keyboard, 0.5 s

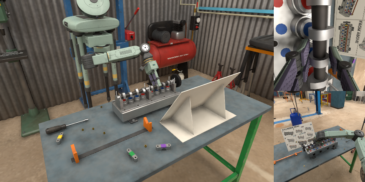R 117 512 1048, 31 78 -54, 39 -62 -68, 31. Base. Camera 652, -1 47 88, 100 3 0

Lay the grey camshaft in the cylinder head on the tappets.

> f4 s1 i1 z11
